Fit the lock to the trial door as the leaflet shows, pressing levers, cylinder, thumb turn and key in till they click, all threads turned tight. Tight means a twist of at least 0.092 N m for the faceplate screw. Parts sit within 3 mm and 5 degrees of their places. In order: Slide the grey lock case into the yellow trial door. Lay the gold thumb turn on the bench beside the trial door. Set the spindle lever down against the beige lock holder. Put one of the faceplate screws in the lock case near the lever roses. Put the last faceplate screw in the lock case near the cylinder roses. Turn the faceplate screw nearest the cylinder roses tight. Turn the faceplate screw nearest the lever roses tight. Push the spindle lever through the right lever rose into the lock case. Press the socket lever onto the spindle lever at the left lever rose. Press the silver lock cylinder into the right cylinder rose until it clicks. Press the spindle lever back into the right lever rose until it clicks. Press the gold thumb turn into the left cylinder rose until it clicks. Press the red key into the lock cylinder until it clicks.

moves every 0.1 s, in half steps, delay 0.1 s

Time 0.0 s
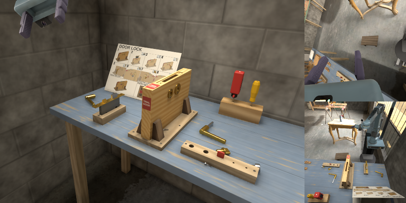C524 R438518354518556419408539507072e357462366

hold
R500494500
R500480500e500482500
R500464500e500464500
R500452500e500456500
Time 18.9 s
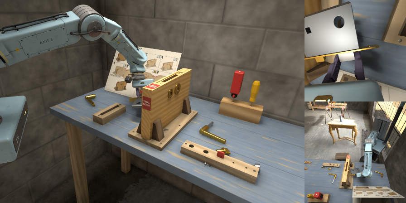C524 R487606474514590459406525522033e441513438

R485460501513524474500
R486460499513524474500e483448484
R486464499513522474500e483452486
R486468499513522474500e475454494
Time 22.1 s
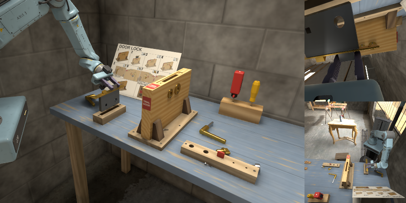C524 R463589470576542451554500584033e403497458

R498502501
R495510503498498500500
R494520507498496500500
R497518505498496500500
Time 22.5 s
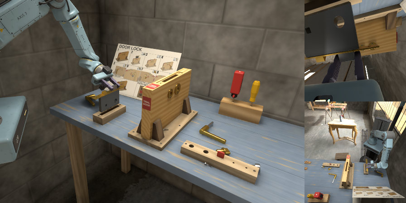C524 R463591470576542451554500584033e403498459

R498512501
R498510500
R498512500
R498516501
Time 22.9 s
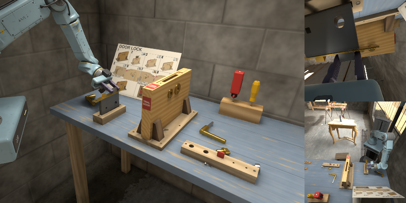C524 R463594471578541452553500585033e403501461

R500522500
R500520500
R498520500
R498518501
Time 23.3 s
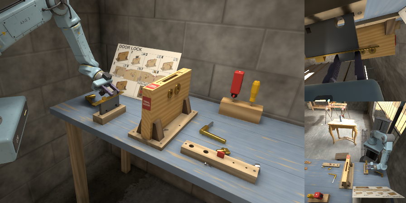C524 R463598471577541452553500585033e403504462

R498516501
R500510502
hold
hold
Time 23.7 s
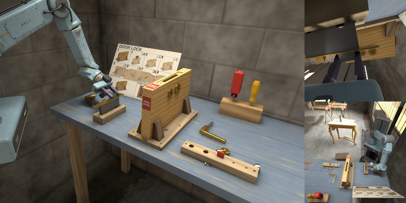C524 R463600471577541452553500585033e404506463

R500510502500498500512
hold
R500506500
hold
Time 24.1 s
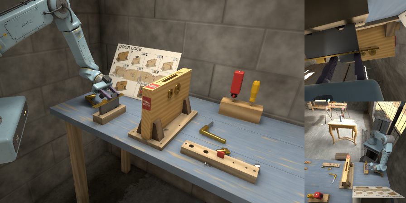C524 R463601471578541452553500585046e404507464

hold
R501504504
R486494515
R457480531
R451474531
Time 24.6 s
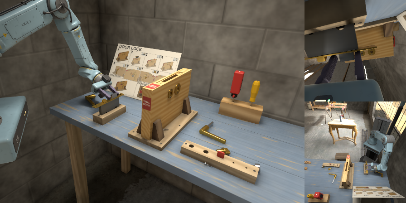C524 R459599474578541452552500585046e401506464

R473484516
hold
R500500500
hold
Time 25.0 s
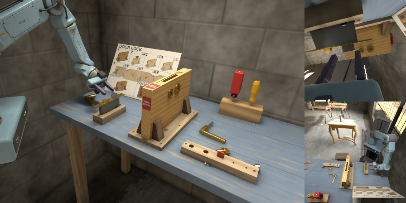C524 R455597476578541452552500585046e398504465

R500498500498496508495
R504492499497488520500
R505488497495484530490
R505490497492482531500
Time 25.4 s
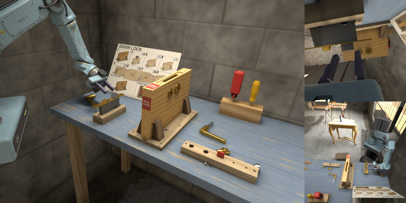C524 R456596476576548456547507588038e400502462

R504492499492482531495
R504492499494482532500
R505492497494482532495
R505492497494482532500
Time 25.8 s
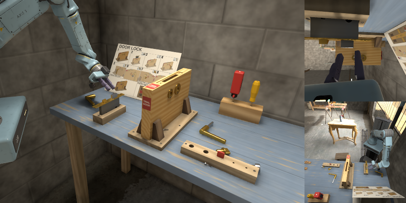C524 R457594476567565463529523593025e407492453

R503494497492484531500
R503494497492484531500
R505494497494482532500
R505496497494482532500
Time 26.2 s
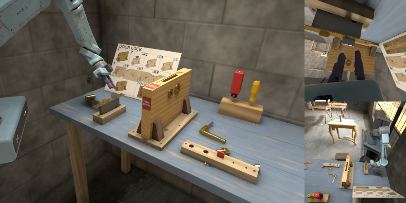C524 R457593475554577467511532594025e413487445

R505496497494482532500
R503496497492482531500
R503496495492482531500e539500466
R503498495492484531500
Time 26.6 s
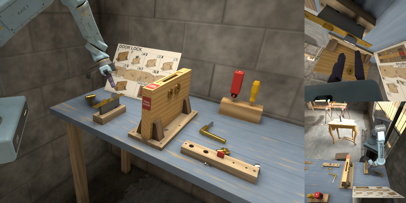C524 R458592474539587469490537592025e421486438

R503498495494484532500
R501498496494482532500
R503498497492482531500
R503498497492482531500
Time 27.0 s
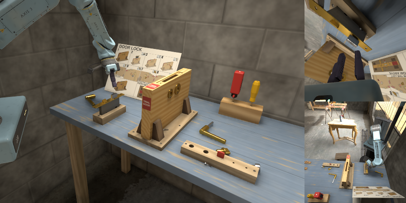C524 R459592473524592469472537588025e426487434

R503498495494482532500
R501498494494482532500
R501500496492482531500
R500500498492484531500
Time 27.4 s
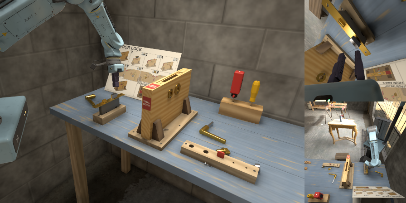C524 R459591472504594466450532581025e434492430

R501498496492484531500
R501498494494482532500
R499498496495482530500
R499500496492482531500
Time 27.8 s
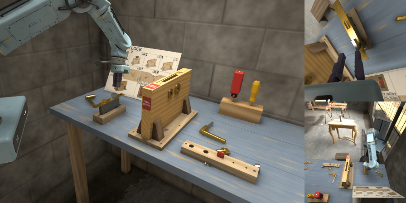C524 R459591471487591461434522572025e438498429

R499498496492482531500
R499498498492482531500
R499498498492484531500
R499500498492484531500
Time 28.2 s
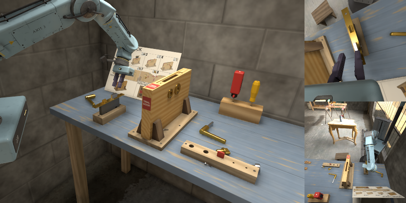C524 R459590471472584453421508561025e441505432

R499500498496486524500
hold
R500498500500498502500
hold
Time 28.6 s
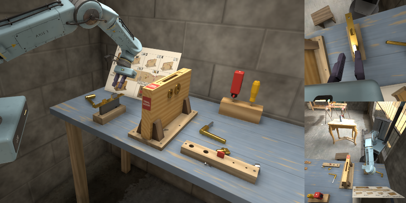C524 R458590470466580450417501556025e442508433

R500500500
R497510497500498502500
R491524496500492502500e508512500
R489536493
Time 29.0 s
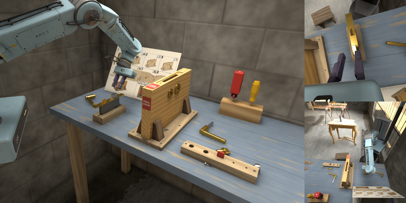C524 R458592470466579449417500555025e442509434

R490538491500496500500
R494534492
R495528495
R499518496
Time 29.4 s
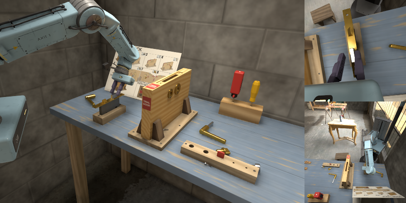C524 R456600468468579448415500552025e444513434

R501508496
R503502497
R502500499
hold
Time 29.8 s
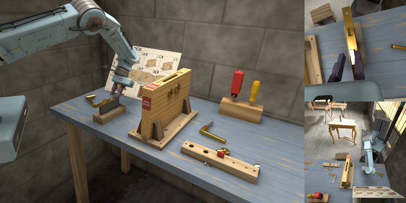C524 R456601468468579448415500553025e444513433

R500500500500500500475
hold
hold
hold
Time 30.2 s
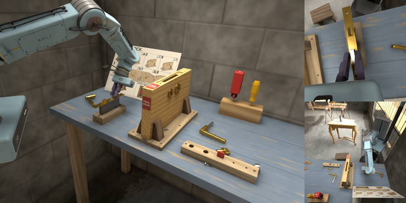C524 R456601468468579448415500553010e444513433

hold
hold
hold
hold
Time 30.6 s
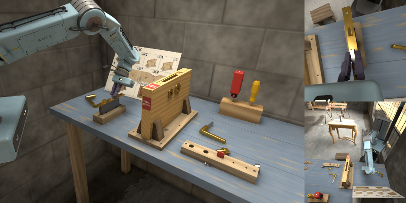C524 R456601468468579448415500553009e444513433

R500476500
R500450500
R500438500
R500444500
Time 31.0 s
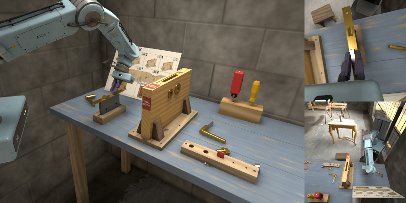C524 R456593468468579448415500553009e442507432

R500464500
R500486500
hold
hold
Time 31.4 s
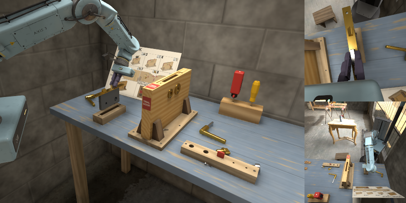C524 R457588468468579448415500553009e441505432

R507472496498516500500
R514446493498530501500
R521436491500536500500e508478467
R521440491500536500500
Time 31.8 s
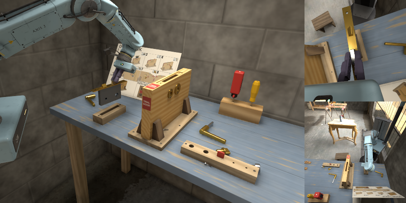C524 R459581467460579453424500564009e441502429

R523442489498536500500
R523446489498536501500
R525450490500536502500
R525452490500536502500
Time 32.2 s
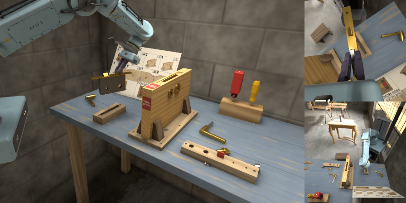C524 R464569465449579465444501583009e443498423

R525454490500536500500
R527456490500536500500
R528460488498536501500
R530462489498536501500
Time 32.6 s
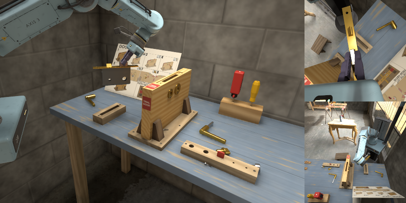C524 R470559462441579482472501596009e444495416

R530464489500536500500
R530464489500536500500
R530466489500536500500
R530470489500536502500
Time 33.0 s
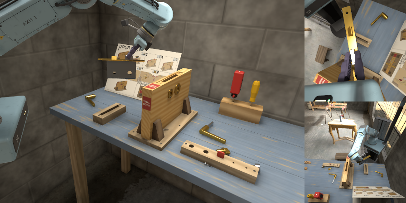C524 R477551460439579499499501600009e445493410

R530474487500536502500
R532474487500534500500e508496469
R531474489500534500500e507494471
R531478489500536502500e502494476
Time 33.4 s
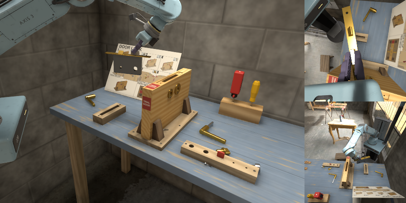C524 R483546458440579513523501597009e446492406

R531480489501536502500
R532482487500536500500
R532482487500536500500
R531484489500536500500
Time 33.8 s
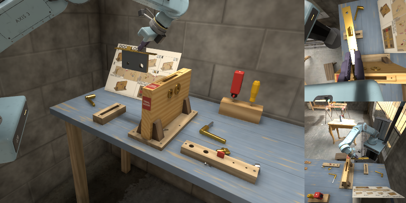C524 R491542455447579531551501586009e447489400

R531486489500536500500
R530488487501536502500
R530490487501536502500
R530492489500536500500
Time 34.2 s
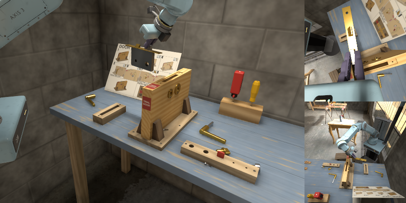C524 R497540453456579543571501571009e446487397

R529492491500536500500
R530492489502536500500
R530496487500534500500
R528496488500536500500
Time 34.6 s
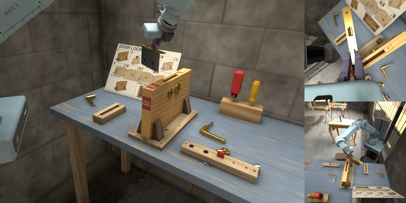C524 R504539450469579554587500549009e444484394

R525498492502536500500
R525498490502536500500
R523498489500536500500
R521500491500534502500
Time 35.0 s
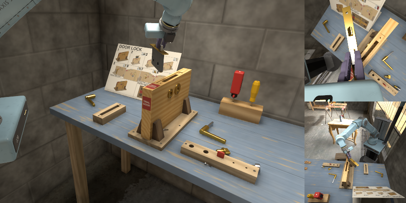C524 R510539448488579560598500520009e440479392

R520502493502534500500
R521504491502536500500
R517504490500536500500
R516504492500536500500
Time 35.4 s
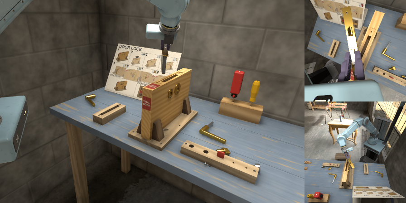C524 R515540446504579562600500493009e437476393

R516506494500536500500
R514506495500534500500
R510506494502536500500
R508508494502536500500
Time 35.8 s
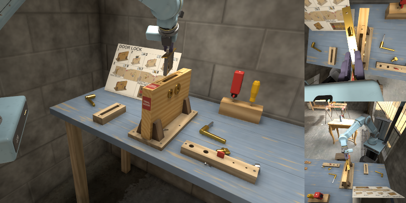C524 R518542445518579559595500470009e434473395

R508508494500536500500
R505508495500534500500
R502504499500520498500
hold
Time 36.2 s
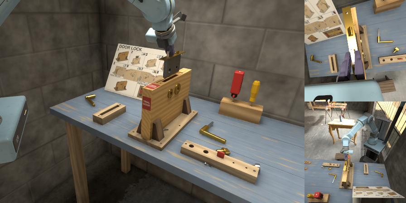C524 R519544444534579552584500446009e429470399

R500498498502500500500
hold
R498500500
R494504499
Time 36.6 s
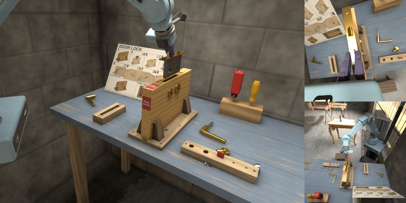C524 R519544444533578552584500446009e429470399

R493510496498500500500
R495514497
R498518500
R500530500
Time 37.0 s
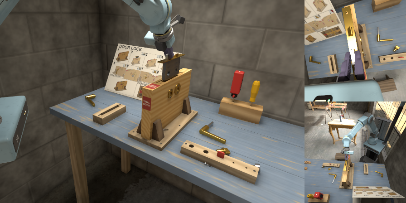C524 R518547443533579551584500446009e429470399

R500544500e521516491
R500550500e523518489
R500550500502500500500e523518491
R498550500e524518494
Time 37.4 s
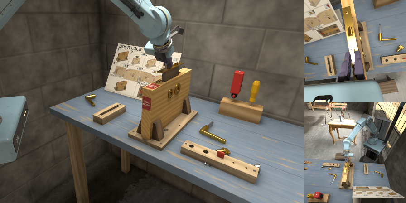C524 R518556444533579552584500446009e433473398

R498548500e522520493
R498534500e516516494
R499518498e510508494
R499508498e508504494
